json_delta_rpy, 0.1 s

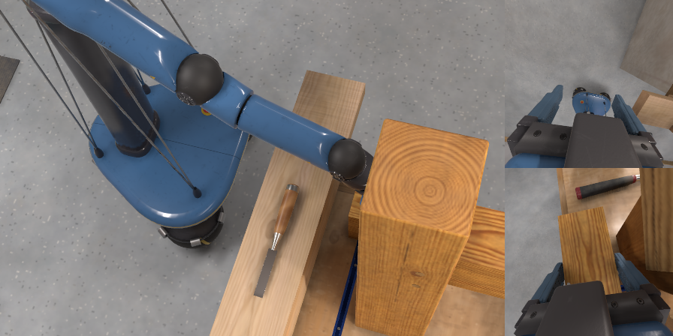R 820 -335 138, 57 0 -82, -1 -100 0, 94. L 681 216 252, 6 -1 -100, 7 -100 1, 94. Camera 845 -907 1637, -22 35 -91, 95 30 -11

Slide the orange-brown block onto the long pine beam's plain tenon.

{"right": {"grip": 0.83}}
